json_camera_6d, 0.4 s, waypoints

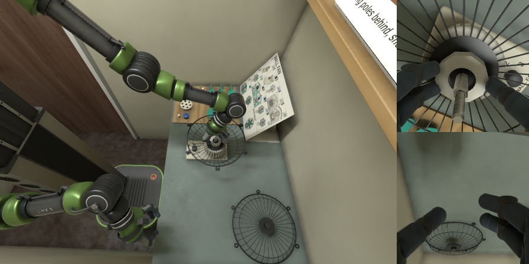R -147 310 594, 34 43 84, -18 -84 51, 34, tips 0 -26 146, 12 25 146, -12 25 147. L 80 37 839, 4 50 86, -94 32 -14, 44, tips 0 31 144, 12 -31 146, -12 -30 146. Base. Camera 877, 0 -51 -86
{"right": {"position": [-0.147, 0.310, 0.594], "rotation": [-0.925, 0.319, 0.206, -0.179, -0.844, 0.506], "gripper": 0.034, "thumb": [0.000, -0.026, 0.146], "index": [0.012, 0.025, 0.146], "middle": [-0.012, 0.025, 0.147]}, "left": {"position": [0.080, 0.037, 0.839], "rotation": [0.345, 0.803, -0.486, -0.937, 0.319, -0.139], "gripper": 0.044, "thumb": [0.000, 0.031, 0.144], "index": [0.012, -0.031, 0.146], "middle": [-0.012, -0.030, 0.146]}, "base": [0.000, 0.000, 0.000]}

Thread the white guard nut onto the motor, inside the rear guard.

{"right": {"position": [-0.147, 0.310, 0.594], "rotation": [-0.925, 0.319, 0.205, -0.179, -0.844, 0.506], "gripper": 0.034, "thumb": [0.000, -0.027, 0.145], "index": [0.012, 0.025, 0.147], "middle": [-0.012, 0.025, 0.147]}, "left": {"position": [0.082, 0.037, 0.840], "rotation": [-0.606, 0.679, -0.414, -0.795, -0.502, 0.341], "gripper": 0.030, "thumb": [0.000, 0.010, 0.138], "index": [0.012, -0.012, 0.142], "middle": [-0.012, -0.013, 0.142]}, "base": [0.000, 0.000, 0.000]}
